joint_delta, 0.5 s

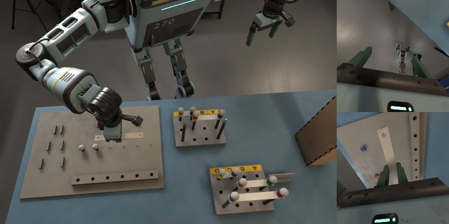R joints 101 69 -73 105 86 -95 -34, 472 -403 167, -1 0 -100, 93 -37 -1, 21. L joints 115 74 -76 140 -81 98 -114, 332 300 229, 0 0 -100, 0 -100 0, 110. Torso joints 411. Base. Camera 881 -406 923, -47 23 -85, 44 90 0

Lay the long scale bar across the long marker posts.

R550334500480505443643479 L499501499500499499499500 B500500500
